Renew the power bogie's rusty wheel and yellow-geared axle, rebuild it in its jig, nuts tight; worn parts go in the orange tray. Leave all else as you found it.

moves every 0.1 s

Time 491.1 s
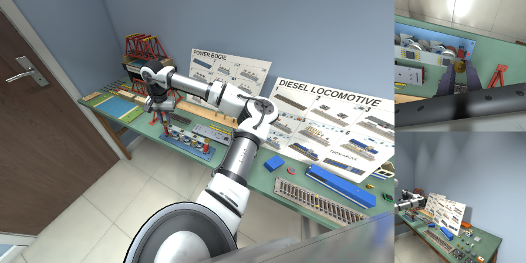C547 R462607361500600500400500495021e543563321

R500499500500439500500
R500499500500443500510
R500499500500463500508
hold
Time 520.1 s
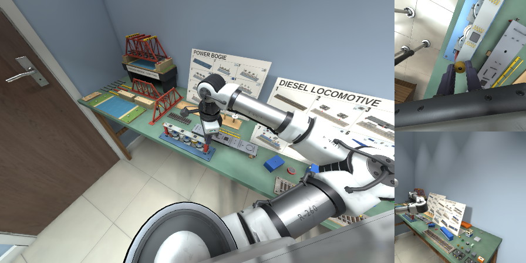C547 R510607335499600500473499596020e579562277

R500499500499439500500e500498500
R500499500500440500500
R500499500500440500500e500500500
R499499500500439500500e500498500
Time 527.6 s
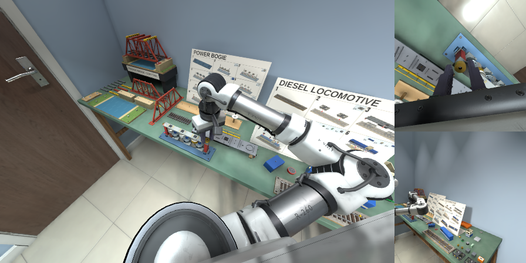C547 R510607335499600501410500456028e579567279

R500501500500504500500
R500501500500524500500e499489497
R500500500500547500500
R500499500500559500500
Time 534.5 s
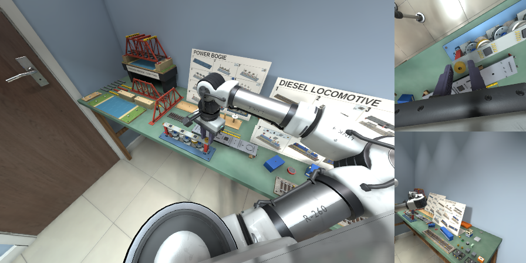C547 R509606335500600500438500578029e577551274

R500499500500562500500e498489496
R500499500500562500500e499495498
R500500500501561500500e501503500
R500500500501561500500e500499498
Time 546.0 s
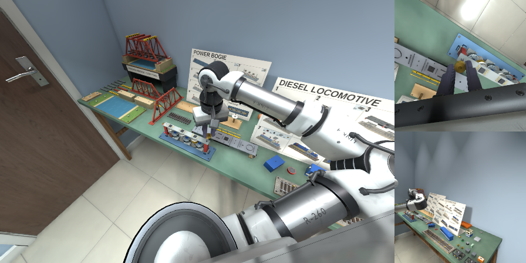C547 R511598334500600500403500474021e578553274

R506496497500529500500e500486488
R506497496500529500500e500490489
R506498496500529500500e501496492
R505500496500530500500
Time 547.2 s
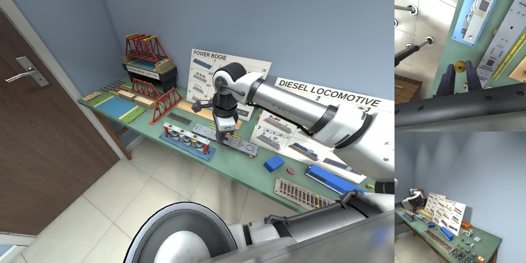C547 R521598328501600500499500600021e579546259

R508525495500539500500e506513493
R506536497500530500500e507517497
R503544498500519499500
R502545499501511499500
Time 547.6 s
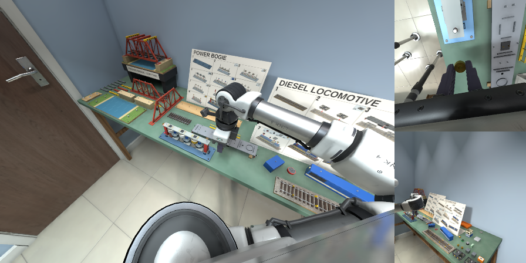C547 R523612326501600499544500590021e581551258

R501540499501505500500
R500532500
R499521500
R500513500500500500500
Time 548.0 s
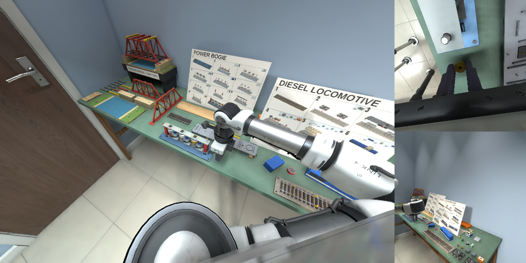C547 R523626326501600500548500588021e583557259

hold
R500502500
hold
hold
R500500500
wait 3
R500500500500500500510
R500500500500500500509
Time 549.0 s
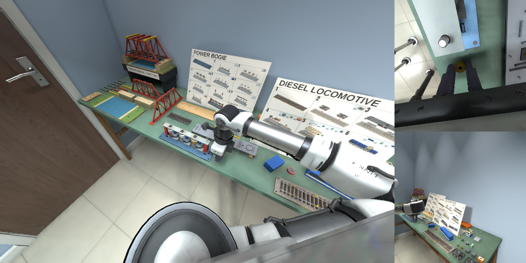C547 R523627326501600500548500588021e583557259

hold
hold
hold
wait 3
R500495500
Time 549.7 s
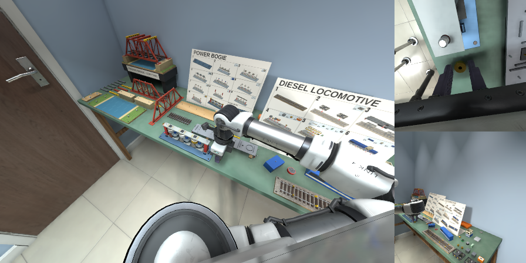C547 R523627326501600500548500588030e583557259

R500487500
R500475500
R500465500500500500503
R496457502
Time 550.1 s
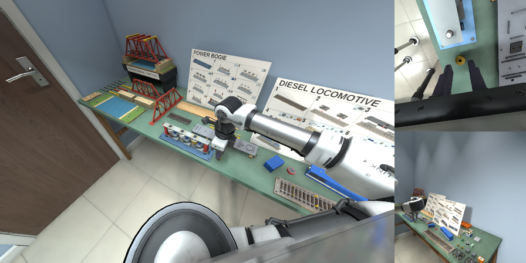C547 R523620326501600500548500588030e582553257

R490454506
R479459513
R468467519e490495540
R461480523e487501550
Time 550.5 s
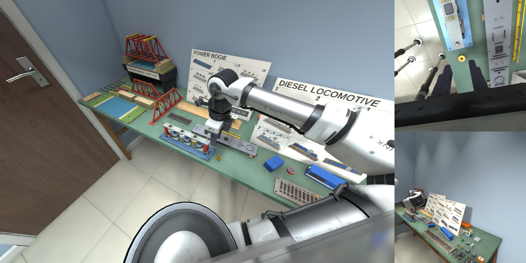C547 R515600331501600500548500588033e578546266

R459491524
R463497521
R468500518501500501500
R472503517e488511533
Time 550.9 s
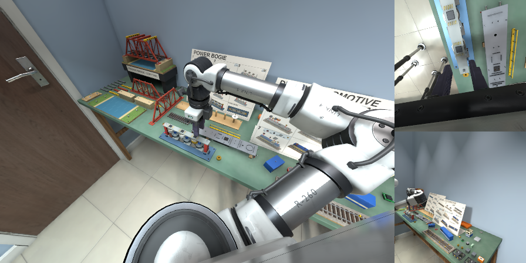C547 R501598339501600499548500588033e571544284

R474505516e488517534
R475509515e487512529
R478513512
R486516508
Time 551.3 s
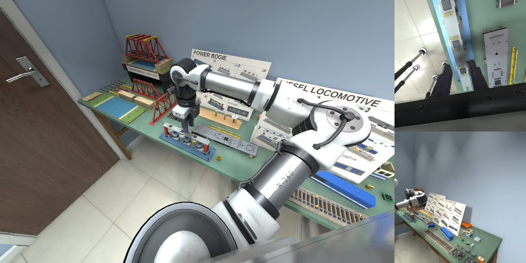C547 R489602346500600500548500588033e565549296

R494516503
R499510501
hold
hold
hold
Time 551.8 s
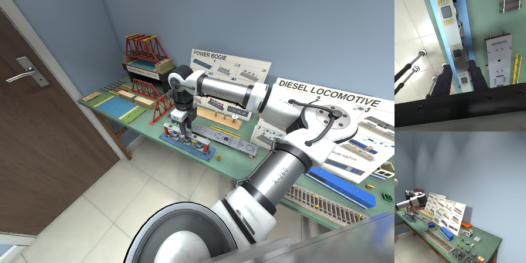C547 R488606347500600500548500588033e564551298

R500505500
R499510500500500501500
R499512500
R500510500
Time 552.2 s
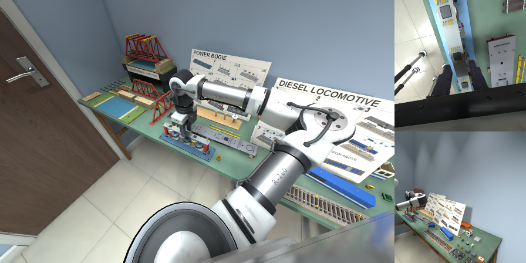C547 R487609347499600500548500588033e565552298

hold
R500502500
hold
R500500500500500500467
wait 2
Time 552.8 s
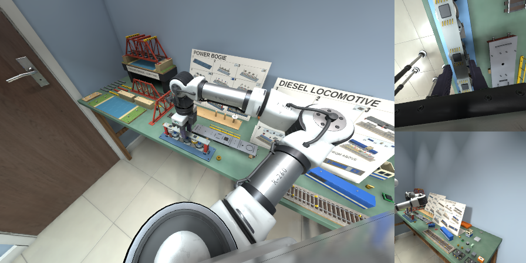C547 R487611347499600500548500588033e565553298

hold
hold
hold
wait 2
R500493500
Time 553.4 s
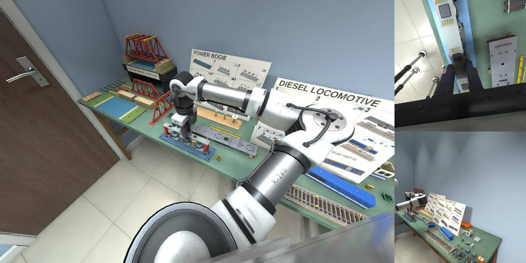C547 R487611347499600500548500588023e565553298

R500486500
R501477500
R502473499
R509476496500501500500
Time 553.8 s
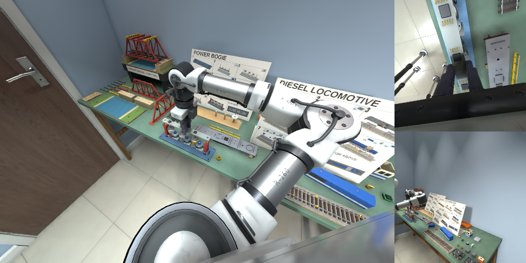C547 R488602346499600500548500588023e564549297

R517482492
R524490489499502500500
R530497487499503500500
R539500483500503500500
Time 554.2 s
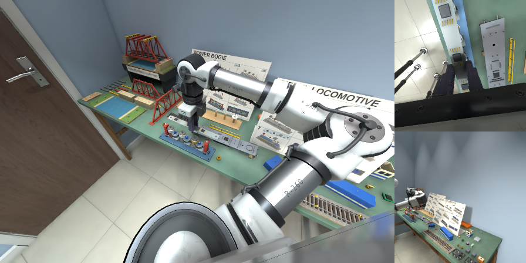C547 R497597342499600500550501586023e570548288

R546500480500503500500
R550500478500504500500
R550500478499504499500
R550500478499504499500
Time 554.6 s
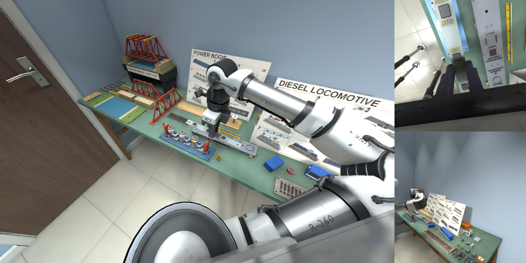C547 R518597334499600501555500584023e580553268

R550500477499503499500
R550500478500503500500e506497446
R549500479500504500500e501492448
R542501482
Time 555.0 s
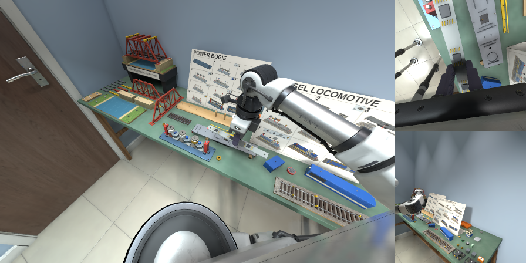C547 R539597325499600500559500581023e583554246

R533504486500502500500
R522512491500502500500
R513521494
R506530497
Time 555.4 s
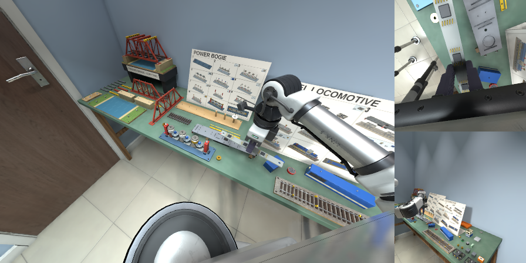C547 R549601320499600500561500579023e584558237

R502535499
R500540500
R500542500
R500538500
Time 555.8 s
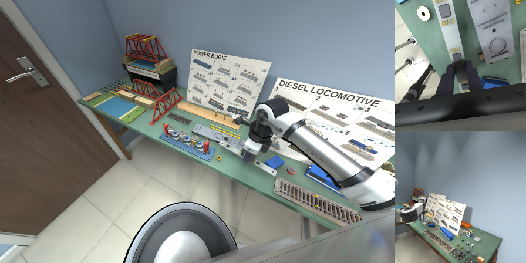C547 R550616320499600500561501579023e585566236

R500530500
R500520500
R500513500
R500506500
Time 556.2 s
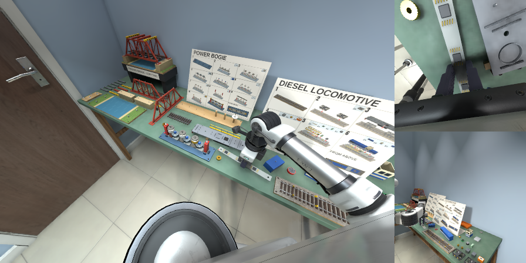C547 R550628320499600500561500579023e586571236

hold
hold
R500500500500500500510
R500500500500500500508
hold
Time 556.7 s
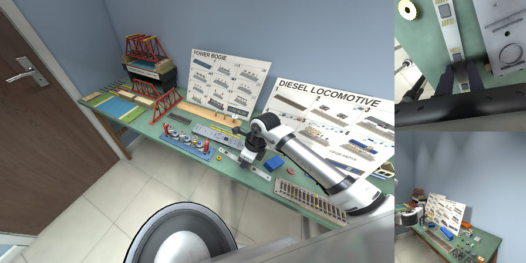C547 R550629320499600500561500579032e586571236

hold
hold
hold
hold
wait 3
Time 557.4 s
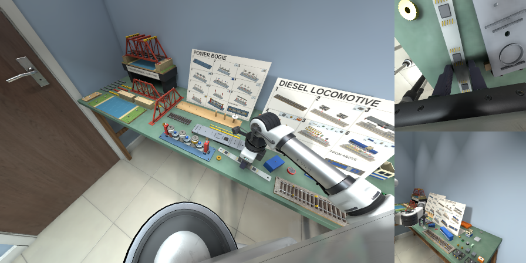C547 R550629320499600500561500579031e586571236

R500494500
R500485500
R500473500
R498463501499500500506
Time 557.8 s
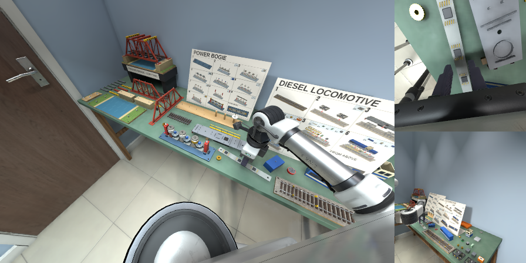C547 R550621320499600500561500579031e585568236

R492456503
R484454507500499500500
R472461512500497500500
R461472516500496500500
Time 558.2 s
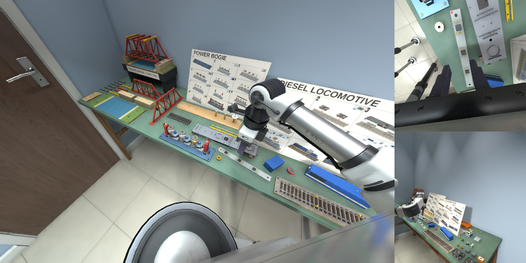C547 R541603324499600500559500581037e584558242

R454484519500496500500
R451492520500496500500
R450497521500496500500
R451499521500496500500
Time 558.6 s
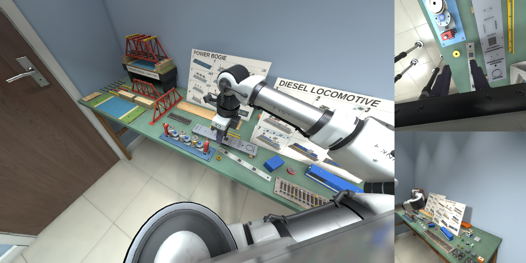C547 R520600332500600500554500584037e581551261

R458500518500496500500
R465501515500497500500
R470502513500498501500
R471504512500497501500
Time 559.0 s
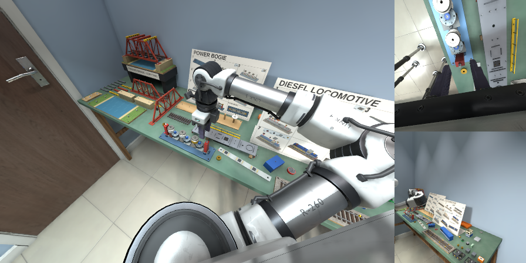C547 R505600338500600499551501586037e575547278

R473509512
R476513510501498500500
R484516506
R493516503
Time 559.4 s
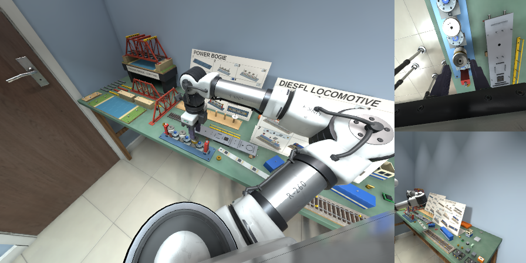C547 R497606341500600500549500587037e570548287

R499510501
R500504500
hold
hold
R500504500
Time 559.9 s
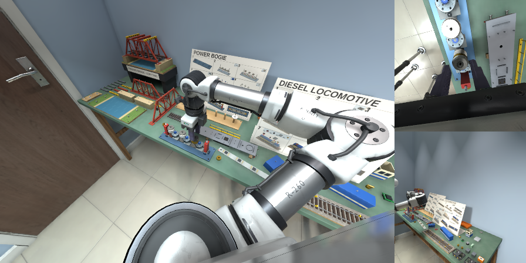C547 R497608342500600500549500587037e570549288

R500509500
R500511500
R500509500
R500505500500499500500
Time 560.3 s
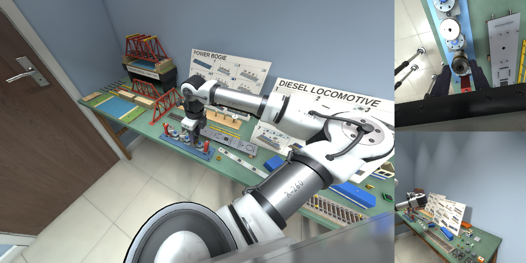C547 R497611342500600500549500587037e571551288

R499502500
hold
R500500500
R500500500500500500463
hold
R500500500
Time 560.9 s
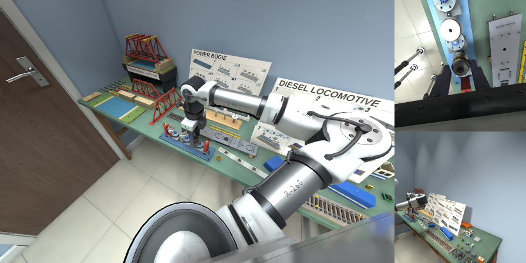C547 R497612342500600500548500588037e571551289

hold
hold
hold
hold
hold
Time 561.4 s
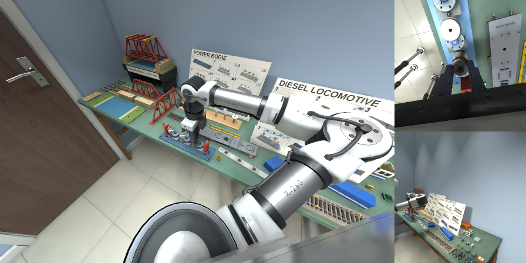C547 R497612342500600500548500588028e571551289

R500493500
R500486500
R500479501500501500500
R499474504
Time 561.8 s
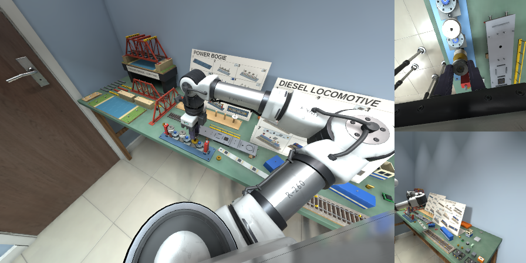C547 R497606342499600500548500587028e570549288

R495470514500504500500
R490469524500506500500
R485477534500509500500e480501530
R483489540500510500500e478510536
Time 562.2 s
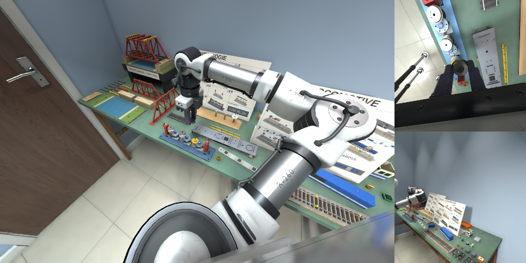C547 R493595351499600500555501583028e564545295

R483506543500511500500e476510535
R484519540501510500500
R488533532501508500500
R492542522501506500500
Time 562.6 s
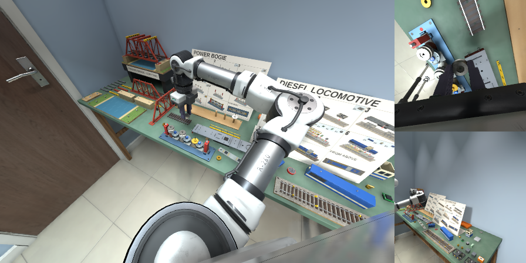C547 R486604368499600499567501574028e555550308

R495547513
R497547507501502500500
R499542502
R500534500
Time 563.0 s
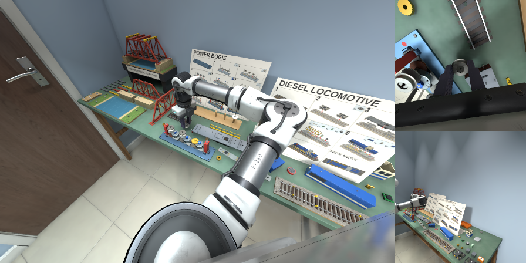C547 R485623371499600500569501572028e554559312

R501523500
R500514500
R500506500
hold
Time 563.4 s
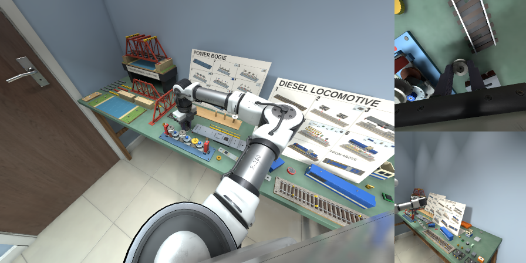C547 R485628371499600500569500572028e554562312

hold
R500501500500500500510
R500501500500500500508
hold
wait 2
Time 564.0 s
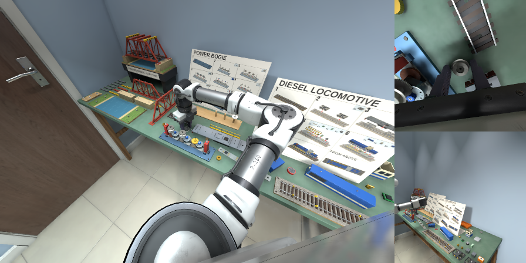C547 R485628371499600500569501572038e554562312

hold
hold
hold
R500493500
R500485500
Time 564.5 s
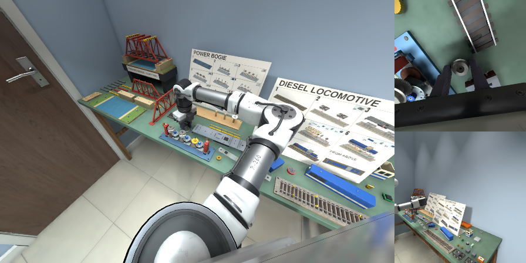C547 R485627371499600500569501572036e554561312

R500473500
R501465498500500500504
R503463492500498500500
R506467484500496500500
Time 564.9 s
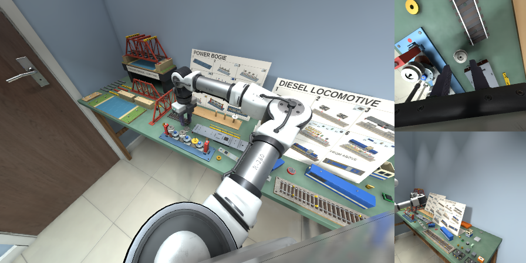C547 R485614369499600500569500573036e555555310

R510477474499493500500
R514486467499491500500
R515494464500491499500
R515498464500491500500
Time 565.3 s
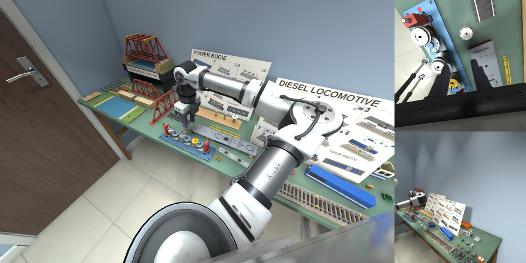C547 R490607357500600500560500580040e562551301

R513501469499492500500
R511502474499493500500
R508505478499494500500
R508507480500495500500
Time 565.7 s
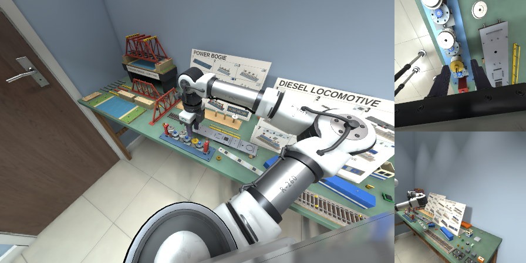C547 R495608345499600500551500586040e569552292

R506512487500497500500
R503514494
R500510498
hold
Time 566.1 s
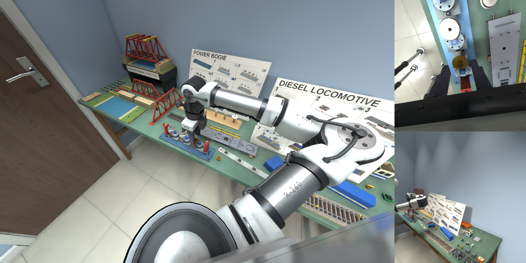C547 R497612341499600500548500587040e571554289

R500500500
hold
R500501500
R500506500
R500510500
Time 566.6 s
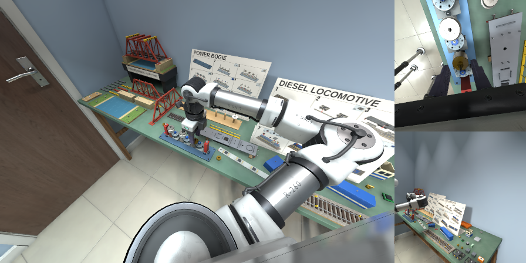C547 R497613341499600500548500587040e572555289

R500512500
R500510500
R500506500500499500500
hold
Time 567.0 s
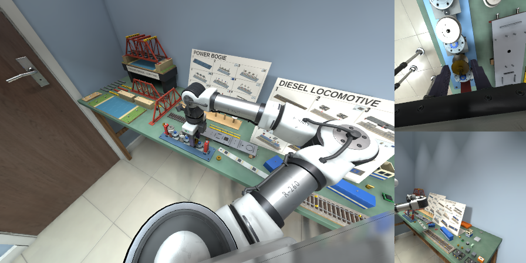C547 R497617341499600500548500588040e572557290

hold
R500500500500500500460
hold
hold
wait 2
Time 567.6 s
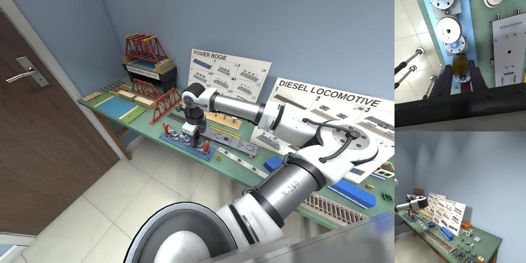C547 R497617341499600500548500588030e572557290

hold
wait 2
R500498500
R500494500e500497501
R500488500e500490501
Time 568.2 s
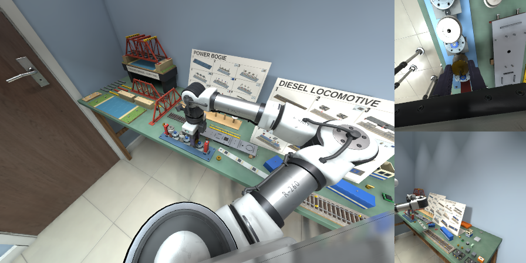C547 R497617341499600500548500588029e572557290

R500482500e500483501
R500477500e500478500
R500472500e499475500
R500473500e499475500
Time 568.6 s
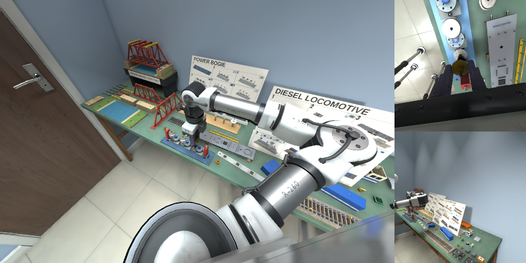C547 R497616341499600500548500588029e572557290

R500476500e500477500
R500477501e500477500
R500477500e500477500
R500478500e500478500
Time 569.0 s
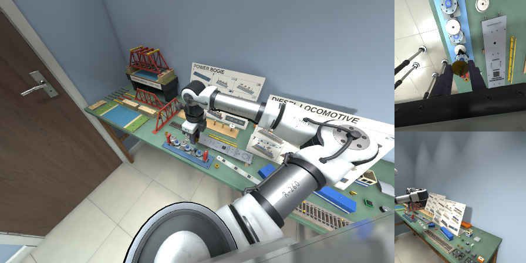C547 R497615341499600500548500588029e572557290

R500479500e500478500
R500478500e500478500
R500478500e500478500
R500479500e500479500
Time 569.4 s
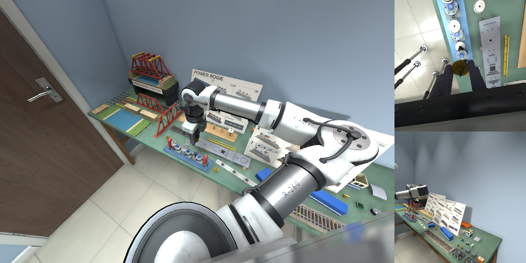C547 R497615341499600500548500588029e572557290

R500480500e500479500
R500479500e500479500
R500482500e500480501
R500487500e500484501
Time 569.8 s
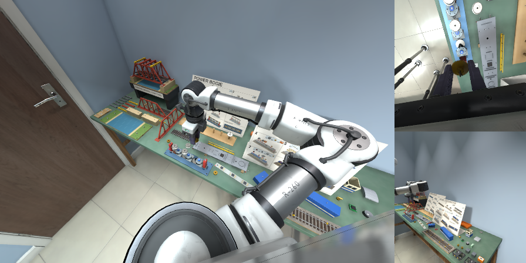C547 R497616341499600500548500588029e572557290

R500494500
hold
hold
hold
